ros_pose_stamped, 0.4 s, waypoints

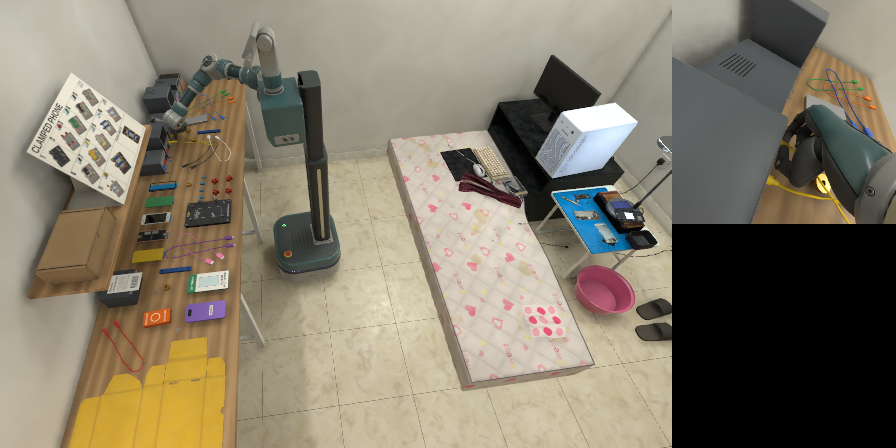R 604 -381 24, 23 -1 -97, -6 -100 0, 0, tips 17 37 106, 19 56 108, 7 46 62, -10 43 56, -22 42 50. Base. Camera 63 1322 1305, -11 -59 -80, -98 20 -1
pose: {position: {x: 0.6044, y: -0.3808, z: 0.0236}, orientation: {x: 0.993, y: -0.032, z: 0.115, w: 0.002}}
gripper: {position: 0.0000}
thumb: {thumb_x: 0.0173, thumb_y: 0.0373, thumb_z: 0.1057}
index: {index_x: 0.0186, index_y: 0.0556, index_z: 0.1081}
middle: {middle_x: 0.0066, middle_y: 0.0455, middle_z: 0.0620}
ring: {ring_x: -0.0099, ring_y: 0.0429, ring_z: 0.0556}
little: {little_x: -0.0220, little_y: 0.0415, little_z: 0.0505}
base: {forward: 0.0000, left: 0.0000, turn_left: 0.000}

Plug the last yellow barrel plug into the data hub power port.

pose: {position: {x: 0.6158, y: -0.3800, z: 0.0262}, orientation: {x: 0.991, y: -0.066, z: 0.115, w: 0.005}}
thumb: {thumb_x: 0.0222, thumb_y: 0.0627, thumb_z: 0.0869}
index: {index_x: 0.0256, index_y: 0.0304, index_z: 0.0861}
middle: {middle_x: 0.0066, middle_y: 0.0455, middle_z: 0.0621}
ring: {ring_x: -0.0101, ring_y: 0.0429, ring_z: 0.0554}
little: {little_x: -0.0216, little_y: 0.0422, little_z: 0.0501}
